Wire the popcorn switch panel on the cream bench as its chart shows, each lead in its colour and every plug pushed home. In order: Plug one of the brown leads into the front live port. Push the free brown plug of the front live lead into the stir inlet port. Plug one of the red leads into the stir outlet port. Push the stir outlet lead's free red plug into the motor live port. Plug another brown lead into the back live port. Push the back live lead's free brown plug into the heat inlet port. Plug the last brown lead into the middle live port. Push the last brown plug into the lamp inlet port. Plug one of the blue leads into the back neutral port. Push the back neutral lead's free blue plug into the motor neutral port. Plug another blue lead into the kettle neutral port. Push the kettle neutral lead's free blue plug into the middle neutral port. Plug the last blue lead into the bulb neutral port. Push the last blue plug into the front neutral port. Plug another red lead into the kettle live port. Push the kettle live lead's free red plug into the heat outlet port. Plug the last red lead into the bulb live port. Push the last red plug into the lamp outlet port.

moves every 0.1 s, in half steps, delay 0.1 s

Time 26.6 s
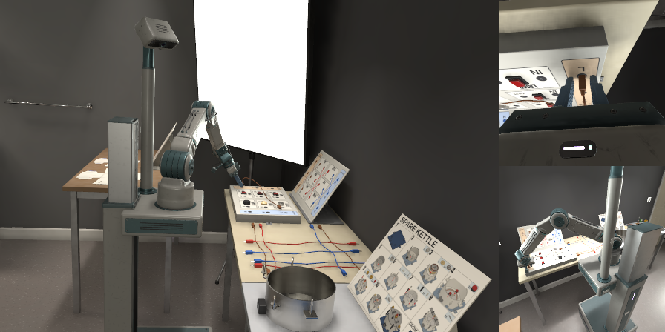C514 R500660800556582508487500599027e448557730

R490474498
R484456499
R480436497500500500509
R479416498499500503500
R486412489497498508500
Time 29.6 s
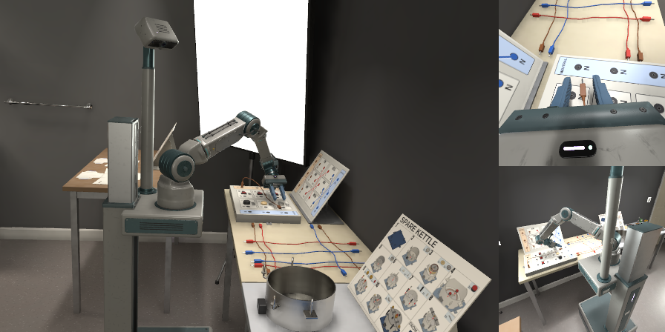C514 R546653721527557422405500468036e499565705

hold
hold
R500510500500500500487
R502520499
R501532497
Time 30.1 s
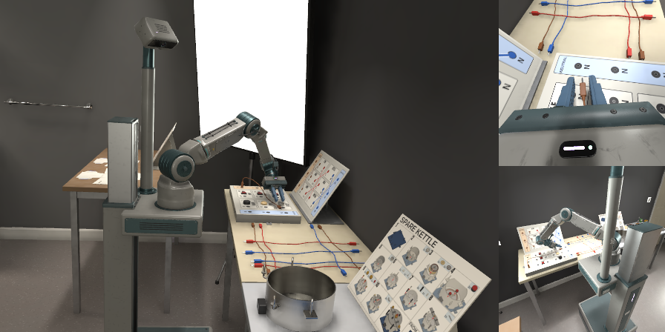C514 R546654721527557423405500468023e500565705

R501536497
R500530500
R500520500
R500508500
hold
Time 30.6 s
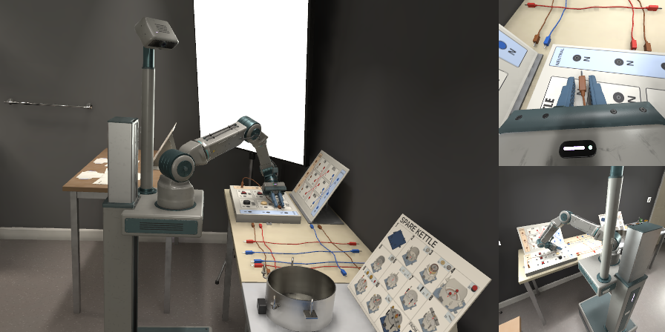C514 R547661720527557422405500468023e501570707

hold
R500500500500500500477
hold
hold
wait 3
R501490502
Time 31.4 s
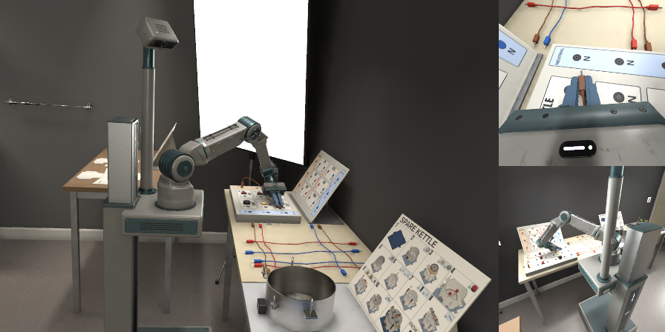C514 R547661721527557422405500467011e501571707

R500478504
R499458516504500500500e496474488
R499442525513500503500
R500426540528502506500
R499420555541506510500
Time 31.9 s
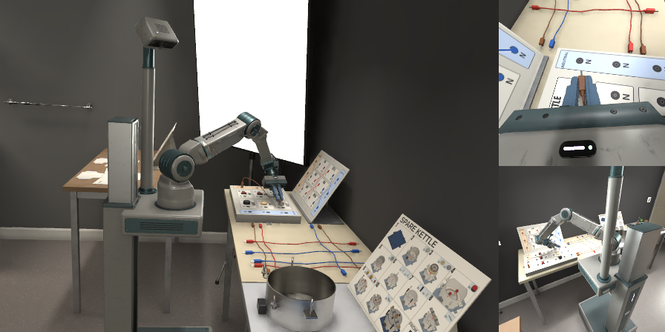C514 R547652724526562426405501467011e500566705

R499426572558508513500
R499438586569510516500
R498452598574510518500
R499464608576510517500
R499478617578510516500
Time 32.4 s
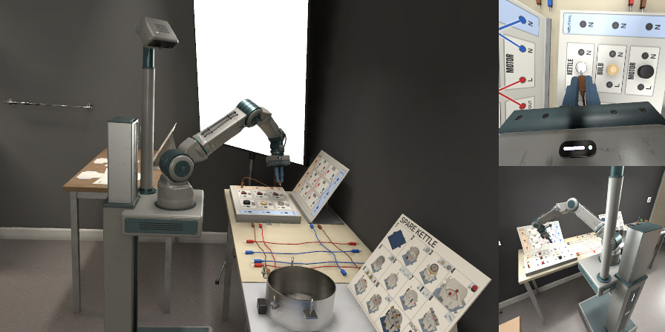C514 R546636744512594468403504476011e500551693

R499486622579510518500e534510449
R499496620577508519500e541524452
R500504614574508518500e546536454
R500520601568510515500e547546460
R499540581558508513500
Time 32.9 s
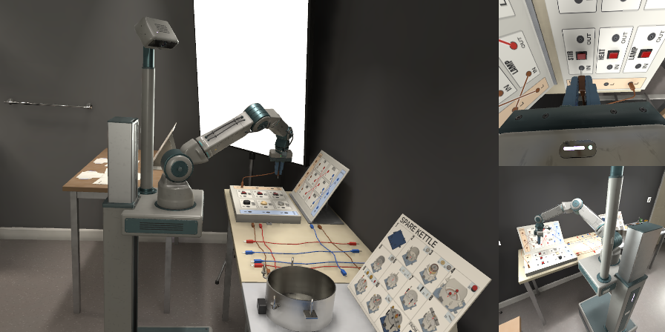C514 R546635774498595531401503485011e508554682

R498560557543506509500
R500572538530504507500
R498570521518502504500
R500560509510502502500
R499542503
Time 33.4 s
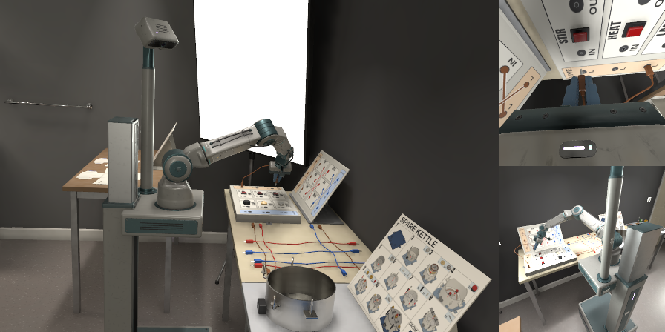C514 R546650785494582557401500489011e517569677

R497526499
R497512499
hold
hold
hold
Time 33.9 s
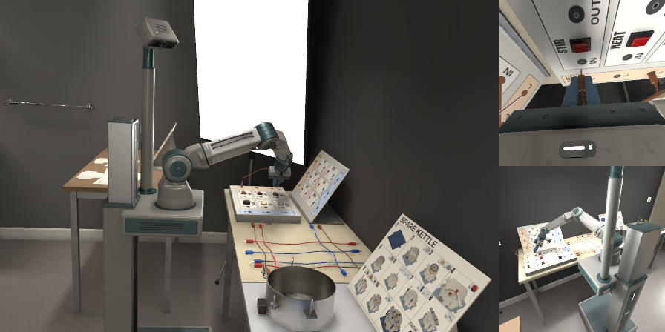C514 R545654786494582557401500489011e519572677

hold
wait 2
R500500500503500501500
R500500500510500502500
R502500499517500503500
R503498501521500502500
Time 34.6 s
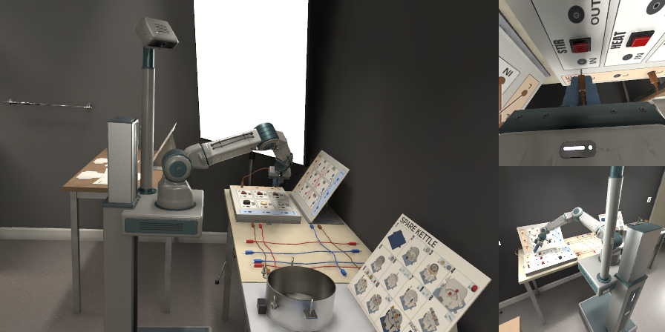C514 R545655786494580559401500489011e519573676

R503496501519500502500
R500496500513500503500
R498498501507500501500
R500500500
hold
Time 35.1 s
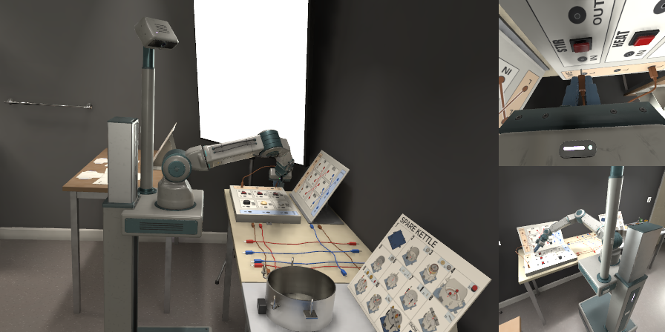C514 R546654786492572569401500489011e523578669

hold
hold
hold
R497506499496500500500
R494514496493500499500
R495520498
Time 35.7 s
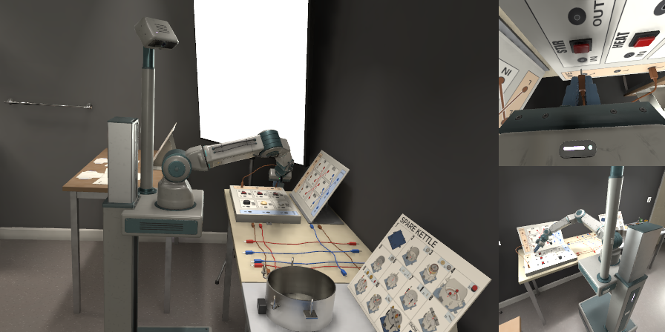C514 R545655786492573568401500489011e523578669

R496520497
R499518498
R499514498
R500510500
R500512500
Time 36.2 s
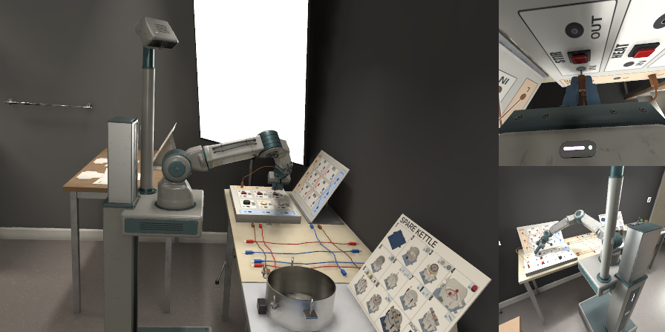C514 R545659785493574567401500489011e523579671

hold
hold
hold
R499504503
R499506503
R499514503
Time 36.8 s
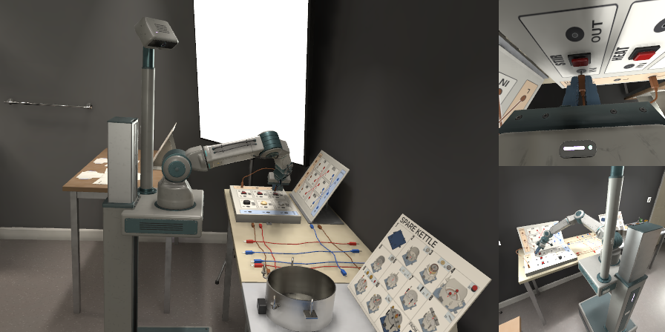C514 R545660785493574567401500489011e523579671

R499524503
R499530503
R499534503
R499538503
R499532503
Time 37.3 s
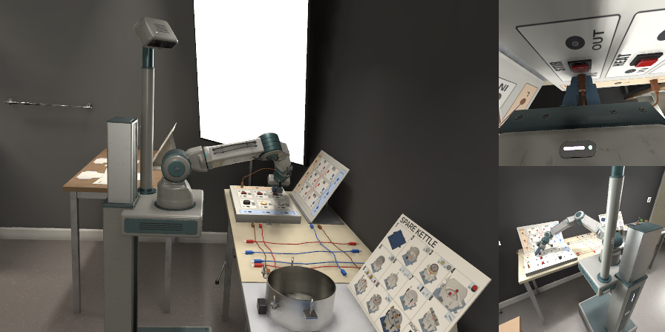C514 R545662785493573568401500489011e523582671

R501532502
hold
hold
R498524501
R498516501
R498506501
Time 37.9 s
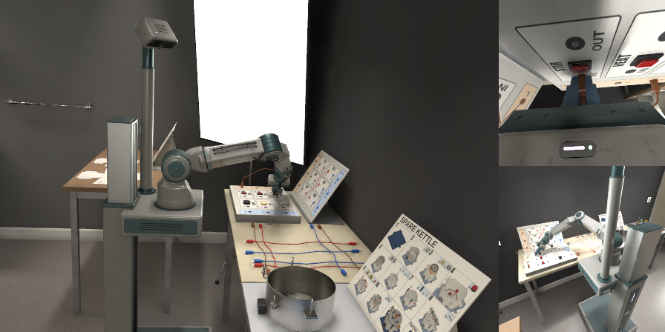C514 R545662785493572569401501489011e524582671

R498500501
R498498501
hold
hold
hold
R500498500500500500516
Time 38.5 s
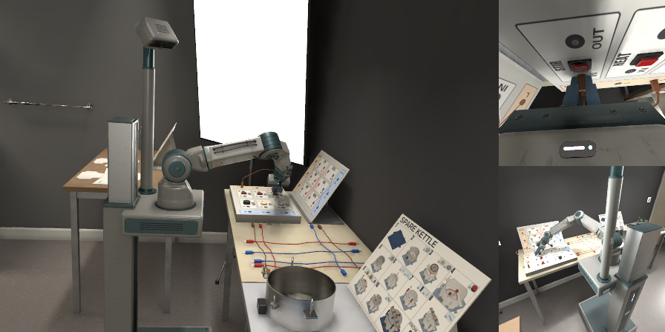C514 R545662785493574567401500489011e523580671

hold
R499498498
hold
R501496497
R502490495
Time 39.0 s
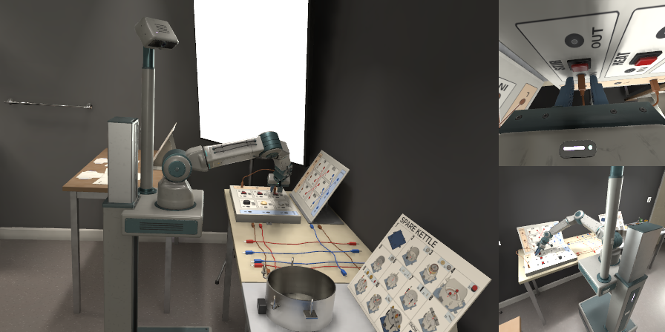C514 R545662785493574567401500489027e523580671

R501474488
R501456479
R504434473500500500509
R503418471498500501500
R501414463488500499500
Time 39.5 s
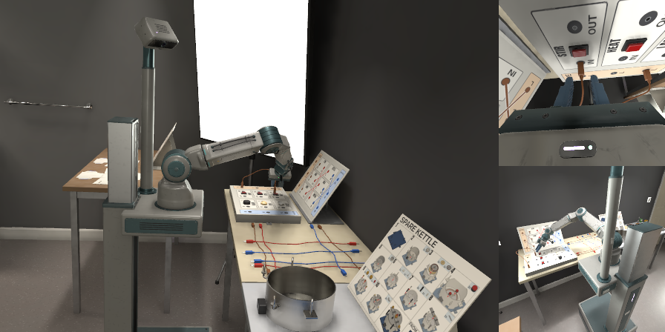C514 R545651781493574567401500490036e522574667

R496428453476502497500
R490454437460506496500e453410513
R486482420445508497500e445416533
R483502401434512498500e441424544
R482510386432518499500
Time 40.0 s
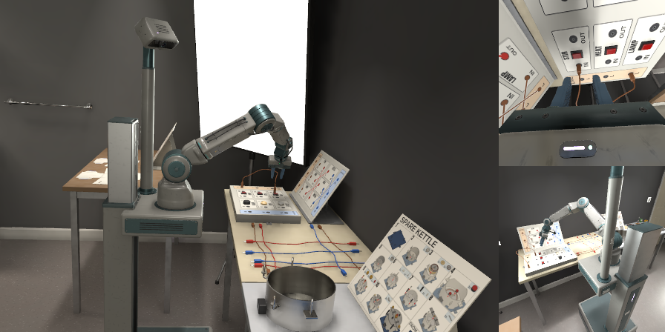C514 R543639765498591541400500494036e512553667

R476514371436526502500
R473514359439532504500
R469514352446534508500
R467514348449536510500
R465514345451540514500
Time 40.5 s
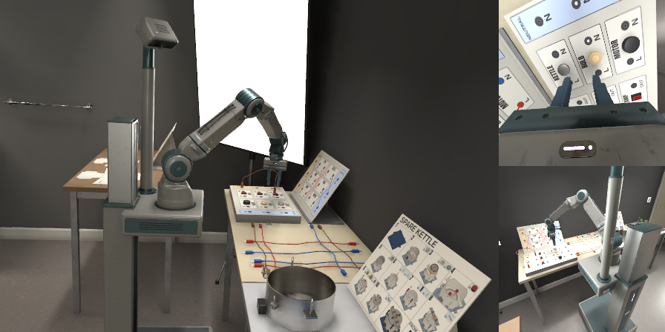C514 R537641732498600492402500520036e500539672

R464510347452542516500e495490482
R461510349455546518500
R460510352459550521500
R459510355464554523500
R458508357468556525500
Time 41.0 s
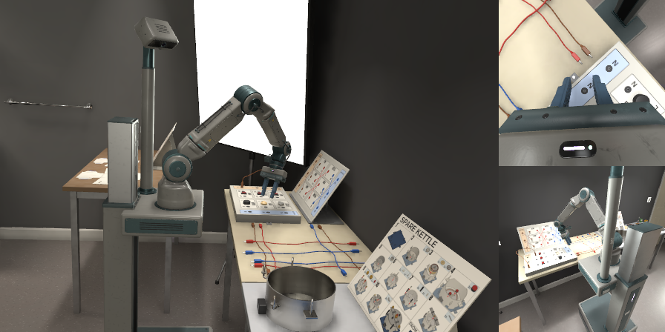C514 R527644694474589462418500557036e498535667

R458510357473558527500
R458512362477560530500
R458518366480560531500
R461524372482560531500
R465538383487554527500e539546419
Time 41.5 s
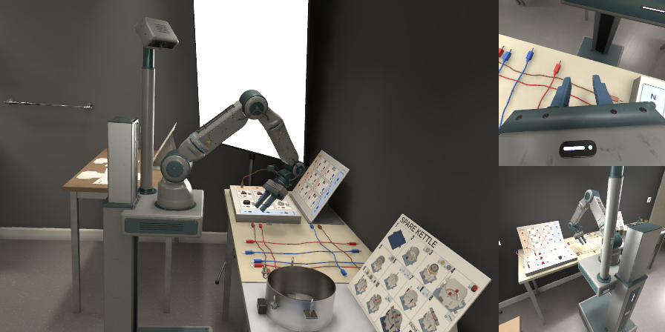C514 R517647659436570469457500590036e504538653

R471550400491546522500
R476556422497534515500
R483556446498522510500
R491546464498512505500
R494534480
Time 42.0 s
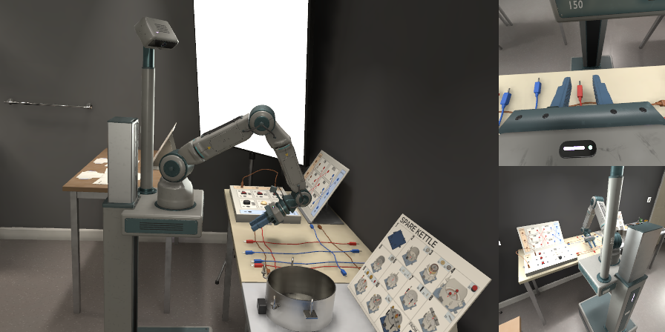C514 R510659638419557490488500599036e512550636

R498520492
hold
hold
hold
R500506500502500499492
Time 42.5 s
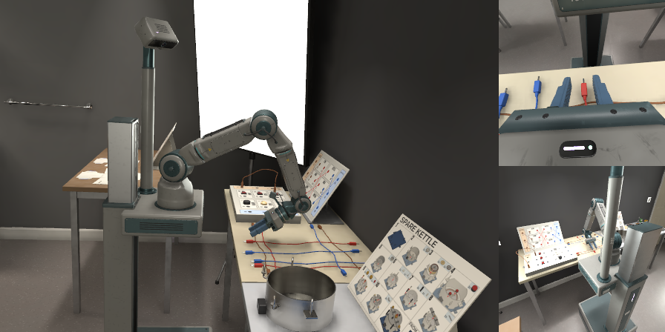C514 R510663637418557491489501599036e515554634

R500514500502500499487
R498524501
R498530501
R498530501
R498526501
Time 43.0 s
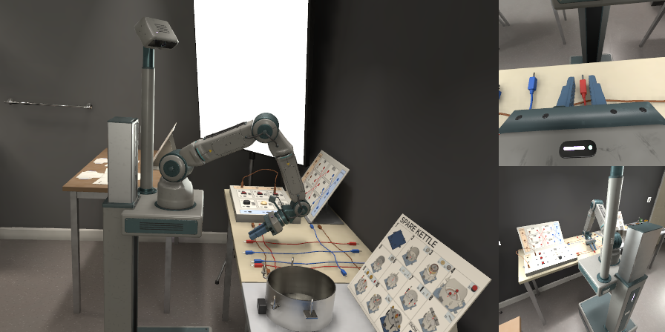C514 R510668637419557491489500599023e516557634

R498520501
R500512500
R500506500
hold
hold
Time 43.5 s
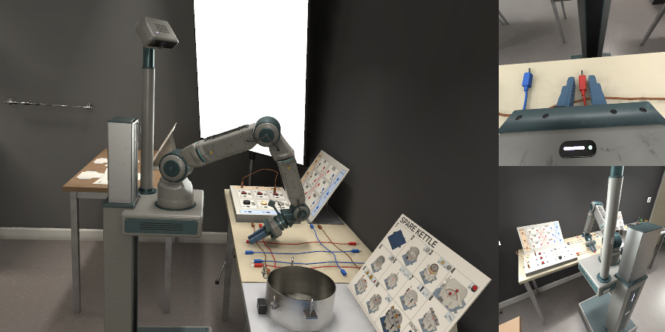C514 R510672637419557491489500599023e518561634

R500500500500500500477
hold
hold
hold
hold
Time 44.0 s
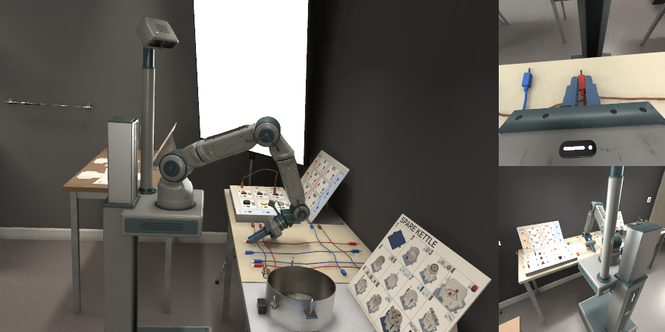C514 R510672637419557491489500599011e518561634

hold
R507486501501500497500
R514468502
R525440505500502491500
R537418506501504484500
R552398509503508476500
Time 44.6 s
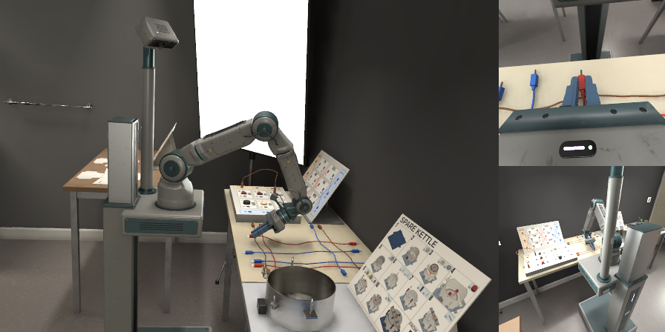C514 R513664638421561492490500599011e515556635

R564390510502510470500
R576388513502510465500
R584392515501510463500
R591396516501510463500
R599402517501512463500
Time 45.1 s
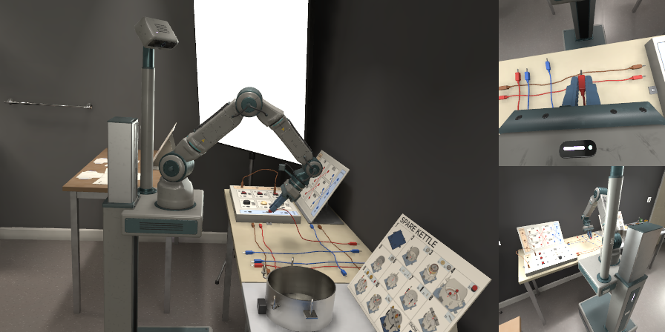C514 R531636641442581499498500600011e499535636

R606406518500512464500
R610410518499510462500
R615416518499510462500
R619420518498510461500
R625426517496512462500e517514507
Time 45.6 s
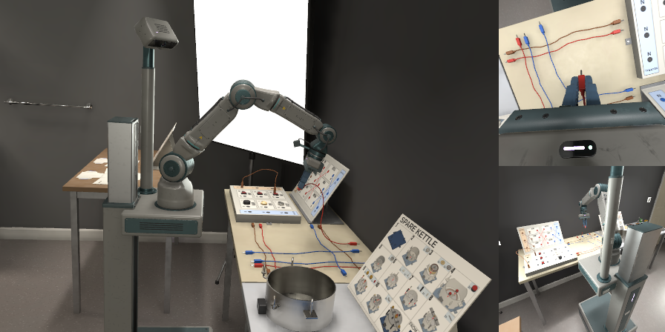C514 R558613645471596502507500600011e493529639

R629430519496512462500
R633438519496512462500
R637442517496510462500
R637440517494510462500
R629432515492512462500
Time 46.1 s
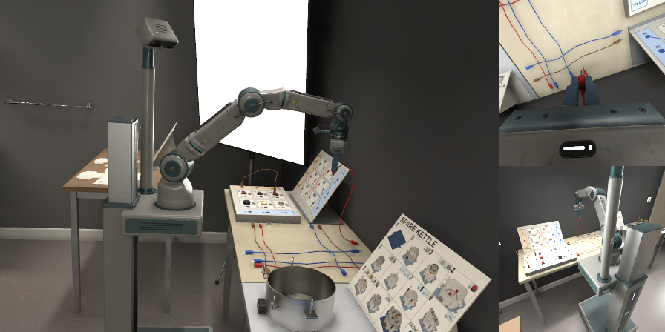C514 R591595650503600500516499599011e501536643

R597410518492512463500
R554390526492510466500
R485384546494506476500
R427392564496504484500
R383410578497502495500
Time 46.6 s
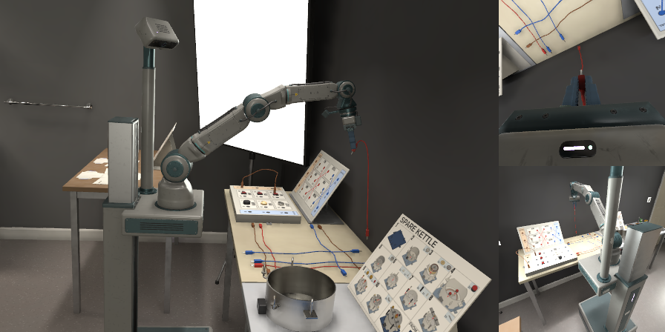C514 R604571658529596493524499597011e506541651

R364434586500502504500
R360466590503500510500
R358486591504500512500
R352496589502500513500
R353498591503500514500
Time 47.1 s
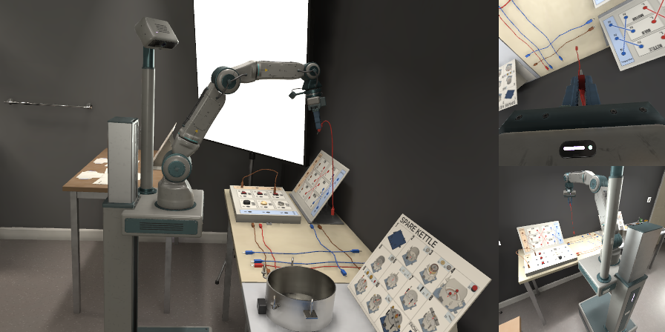C514 R570559679526596494525499597011e476517656

R353500591503500514500
R355502590503500514500
R355518590502500513500
R361542592502500513500
R397564593503500510500
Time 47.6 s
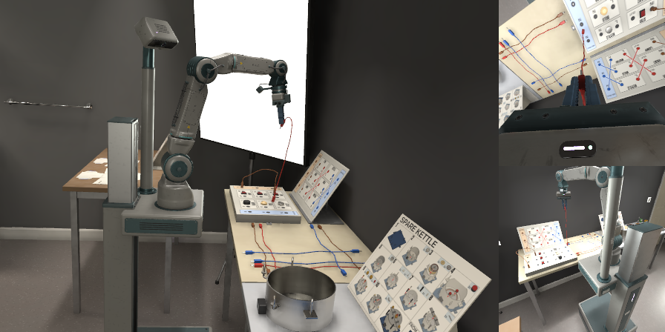C514 R534561702517598496525500597011e453509657

R447574599502500508500
R499584604501500502500
R533592609499500494500
R550580616495498482500
R561558624493498474500
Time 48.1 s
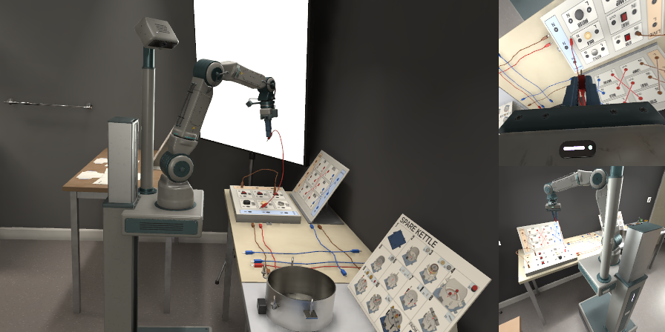C514 R528581728516599496526500597011e458512664

R564550629493500468500e569554591
R560554626494500467500e557562599
R551578604493500465500e539560593
R541604576493500465500e520556582
R530628550493500470500
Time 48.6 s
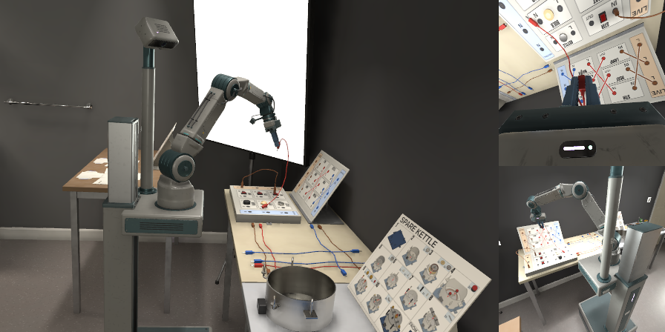C514 R542597757541590489526500597011e474526687

R523640536494498476500
R515648526495498482500
R510652520498500487500
R505650511
R504646503
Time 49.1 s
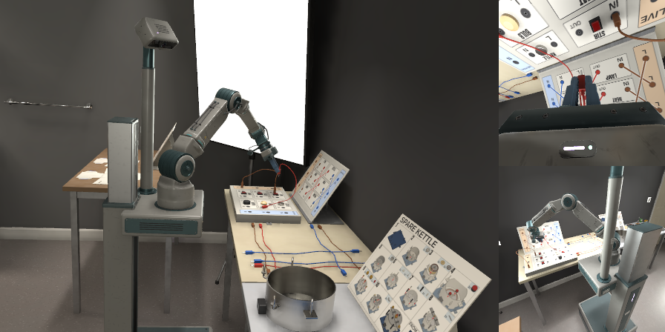C514 R546633765555582485526500597011e477540705

R503614496e520554535
R501570497e515536520
R501530497
R499512498
R500504500
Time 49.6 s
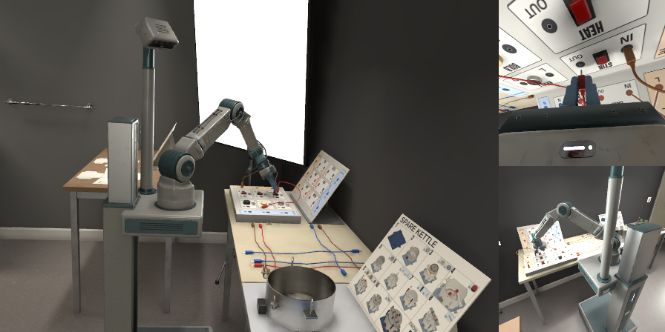C514 R546654765556582486525499597011e481552713

hold
hold
R503504496
R504508495499500503500
R503510496
R502510499
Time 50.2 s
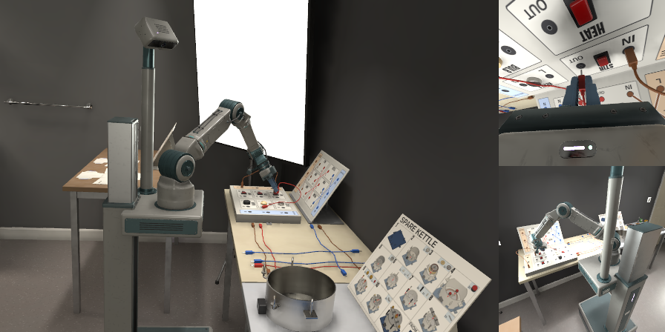C514 R547655765555582486525500597011e481553713

R500514500
R500518500
R500522500
R501528497
R501530497
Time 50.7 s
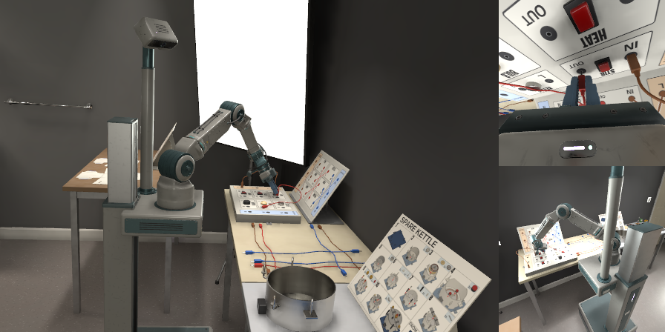C514 R547658765555582486525500597011e482555715

R501532497
R502534499
R502528499
R502530499
hold
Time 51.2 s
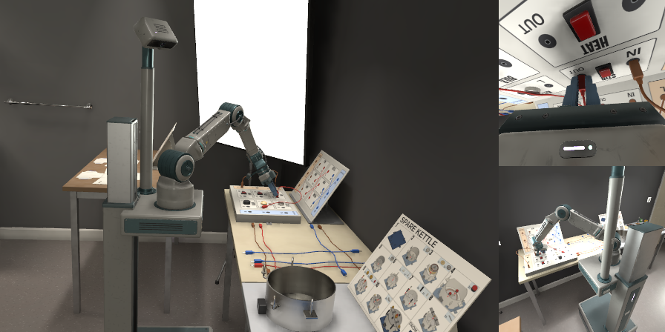C514 R547661765557581485526500597011e481557716

hold
R501522497
R501514497
R501504497
R501498497
R501496497
hold
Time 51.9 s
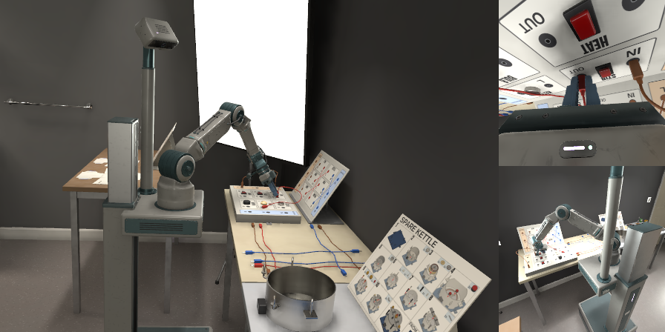C514 R547661765555582486525500597011e482556715

hold
R499498498
hold
hold
R499498498500500500500
R499500498500500500516
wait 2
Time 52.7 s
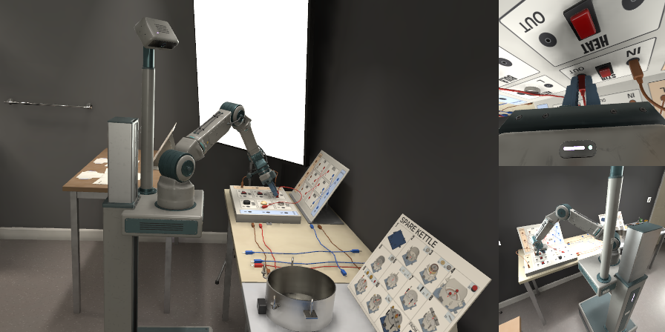C514 R547660765555582486525500597013e482556715

hold
R498496501
R496488502
R492476502
R487460505
R482442505500500500509
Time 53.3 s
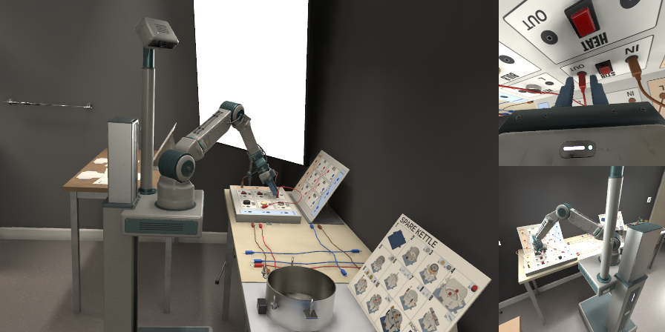C514 R546658765555582486525500597027e481554715

R480424506
R480414501500498504500
R483418493502492513500
R485436480505484522500
R484464465508476537500
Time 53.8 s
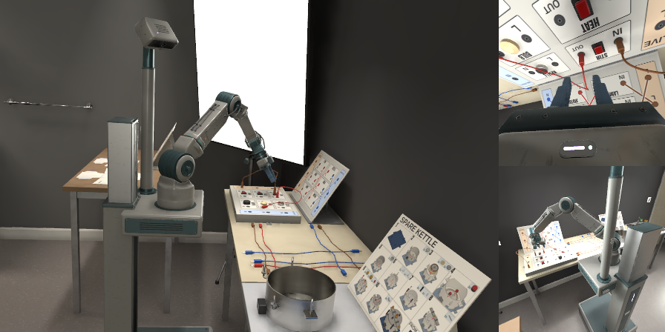C514 R541640766552584487523500597036e477543708

R483488455507468548500
R483504446502464557500
R482510444500460561500
R481514445497460564500
R481512445494460564500e586556445
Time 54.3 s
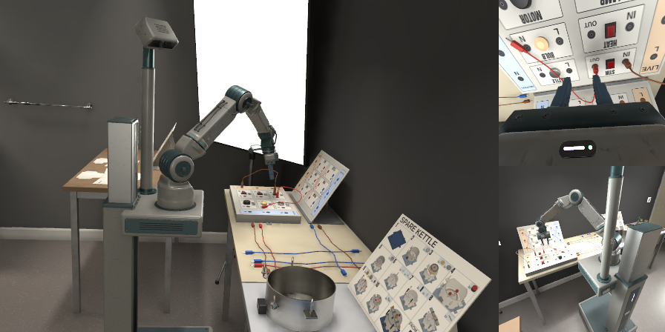C514 R537637754516599499495502600036e491537687

R481514445490460564500
R481514442485458562500
R481516438477458561500
R485516431474460558500
R487520426470460556500
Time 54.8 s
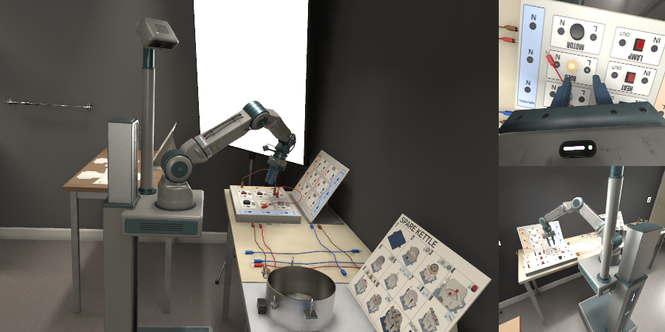C514 R532640740465593485460500592036e508554680

R488524423469462550500
R489534429471466540500
R491540439475474531500
R496544453483484520500
R497542468489492510500
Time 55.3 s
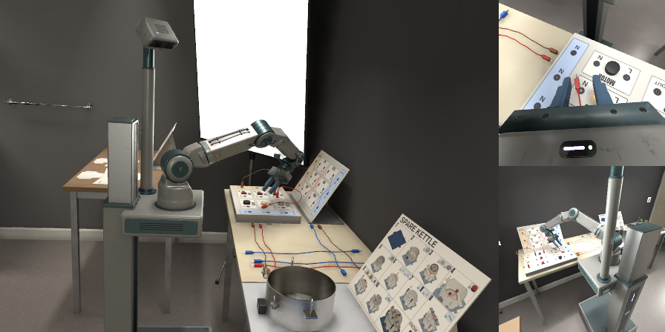C514 R529646723443566451435500576036e515573686

R499532480
R497522490
R500510496
hold
hold
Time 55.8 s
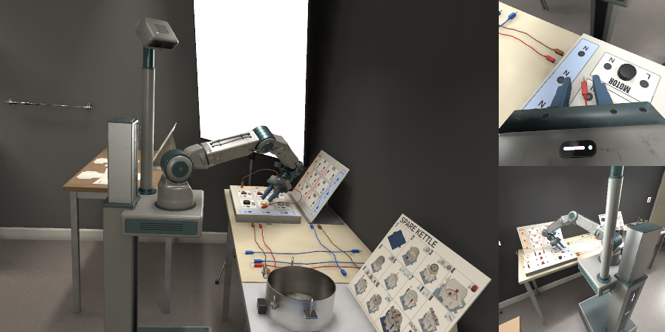C514 R529654718442561446432500574036e517578687

R498506501500500500491
R498514501502500499487e505510497
R496524502e506516499
R496528500e506518499
R496528500501498502500
